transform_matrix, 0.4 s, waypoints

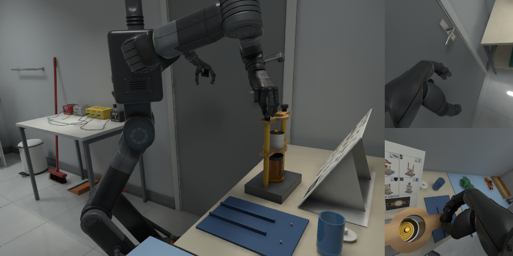R 401 -265 306, 1 -1 -100, 4 -100 1, 20, tips 13 28 124, 24 63 125, 6 63 125, -11 42 56, -22 42 51. L 324 427 344, 0 0 -100, -100 -10 0, 70, tips 15 -4 124, 24 -89 126, 6 -90 126, -10 -40 66, -22 -39 59. Base. Camera 41 -1089 503, 12 96 -27, 99 -14 -5
right matrix: 0.999 0.038 0.011 0.401 0.038 -0.999 -0.005 -0.265 0.010 0.006 -1.000 0.306; gripper: 0.020; thumb: 0.013 0.028 0.124; index: 0.024 0.063 0.125; middle: 0.006 0.063 0.125; ring: -0.011 0.042 0.056; little: -0.022 0.042 0.051
left matrix: 0.100 -0.995 0.004 0.324 -0.995 -0.100 -0.002 0.427 0.002 -0.004 -1.000 0.344; gripper: 0.070; thumb: 0.015 -0.004 0.124; index: 0.024 -0.089 0.126; middle: 0.006 -0.090 0.126; ring: -0.010 -0.040 0.066; little: -0.022 -0.039 0.059
base: 0.000 0.000 0.000

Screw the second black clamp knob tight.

right matrix: 0.977 0.215 0.001 0.401 0.215 -0.977 -0.003 -0.263 0.001 0.003 -1.000 0.306; gripper: 0.025; thumb: 0.013 0.025 0.124; index: 0.024 0.065 0.126; middle: 0.006 0.066 0.126; ring: -0.010 0.042 0.056
left matrix: 0.099 -0.995 0.000 0.324 -0.995 -0.099 0.002 0.427 -0.002 0.000 -1.000 0.344; gripper: 0.071; ring: -0.010 -0.040 0.065; little: -0.021 -0.039 0.059
